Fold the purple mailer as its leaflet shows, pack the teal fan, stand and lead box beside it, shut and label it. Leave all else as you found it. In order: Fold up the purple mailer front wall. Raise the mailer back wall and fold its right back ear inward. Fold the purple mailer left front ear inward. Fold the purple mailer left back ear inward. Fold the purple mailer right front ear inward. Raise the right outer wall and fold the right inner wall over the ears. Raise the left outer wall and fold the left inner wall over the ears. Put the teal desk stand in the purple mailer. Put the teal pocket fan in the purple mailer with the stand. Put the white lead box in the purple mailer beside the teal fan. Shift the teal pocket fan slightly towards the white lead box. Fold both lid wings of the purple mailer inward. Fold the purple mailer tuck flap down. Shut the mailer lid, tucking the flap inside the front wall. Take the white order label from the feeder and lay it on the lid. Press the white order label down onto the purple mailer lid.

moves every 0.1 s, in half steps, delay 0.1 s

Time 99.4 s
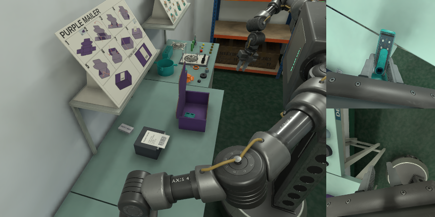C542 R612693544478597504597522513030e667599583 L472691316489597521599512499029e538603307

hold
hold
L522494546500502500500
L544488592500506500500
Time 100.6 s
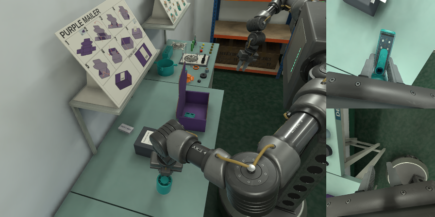C542 R612693544478597504597522513030e667599583 L495684362492597522599511489029e541602303

L563478613502510497500
L563480613501510498500
L562480615499510497500e450502570
L562480612499508497500e446484579
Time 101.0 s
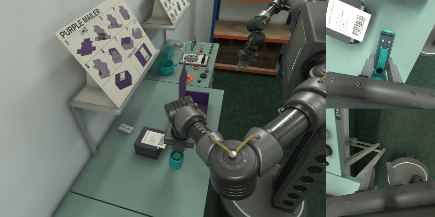C542 R612693544478597504597522513030e667600583 L508680385494597523598510483029e534603311

L561482614499508497500e442466596
L559484615499508497500e445472605
L557486619499510497500e448466619
L554490616499510497500e457478628
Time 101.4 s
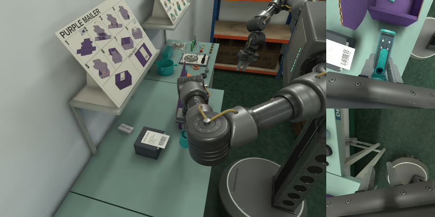C542 R612693544477597504597522513030e667599583 L520677408497597523597508478029e523599330

L548492617499508497500e466488632
L547496619498506496500e476500636
L542498623499506497500e485486640
L539502623499506497500e495480639
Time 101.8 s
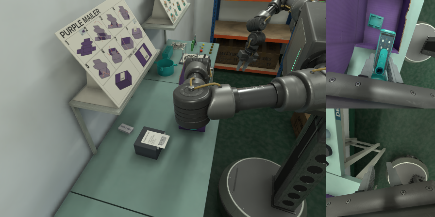C542 R612693544477597504597522513030e667600583 L530675432500598522596506473029e516596356

L535504623499506497500e505488632
L532506616499506497500e513502623
L519504576
L509502530500502500500
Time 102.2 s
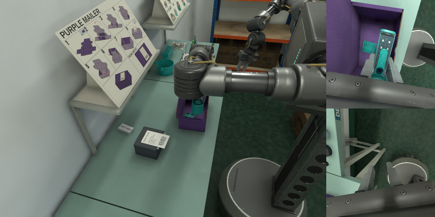C542 R612693544477597504597522513030e667600583 L537676456503598521595504469029e516594383

hold
hold
hold
hold
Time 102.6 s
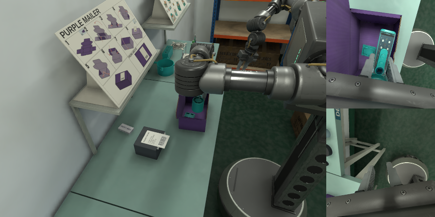C542 R612693543478597504597522513030e667599583 L537677457503598521595504468029e517594387

L500534500
L500568500
L499592497
L498588499
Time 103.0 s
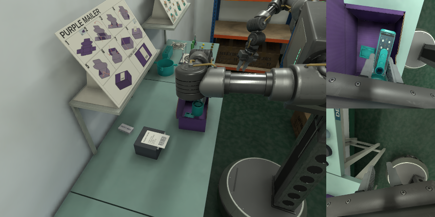C542 R612693544477597504597522513030e667599583 L538683457503598521595504468029e517599387

L501580498
L503566499e508542503
L501548498e506528502
L500530500500500500509
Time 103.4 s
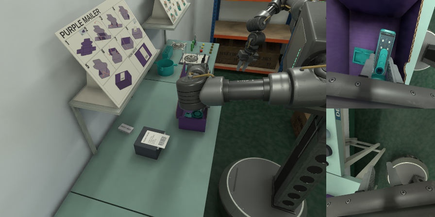C542 R612693544477597504597522513030e667599583 L537701457503598521595504468029e519610388

L500512500
hold
hold
hold
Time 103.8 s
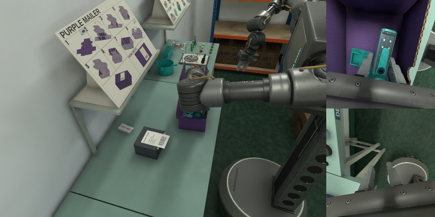C542 R612693544478597504597522513030e667599583 L537703457503598520595504468038e520613388

hold
hold
hold
hold
